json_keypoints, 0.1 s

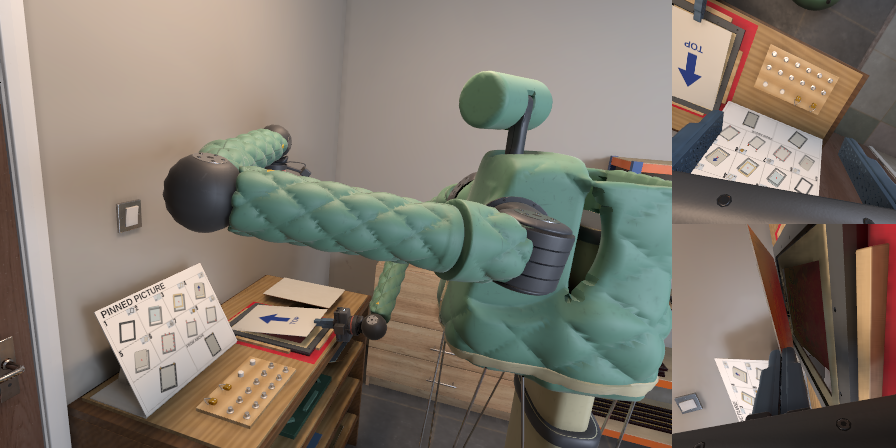R 538 -379 73, 97 -19 -15, -16 -1 -99, 0. L 633 -97 511, 0 0 -100, 0 100 0, 110. Base. Camera 317 983 794, 13 -96 -25, -99 -15 6
{"right": {"points": [421.2, -356.7, 91.3, 539.2, -379.0, 83.1, 536.1, -379.3, 63.4]}, "left": {"points": [633.5, -97.7, 630.8, 633.3, -32.4, 510.9, 633.4, -162.4, 510.6]}, "base": [0.0, 0.0, 0.000]}

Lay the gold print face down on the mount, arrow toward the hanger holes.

{"right": {"points": [422.3, -356.9, 87.5, 542.2, -378.9, 91.0, 535.6, -378.0, 47.5]}, "left": {"points": [634.1, -97.2, 630.6, 633.7, -32.0, 510.7, 633.8, -162.0, 510.4]}, "base": [-0.1, 0.0, 0.000]}
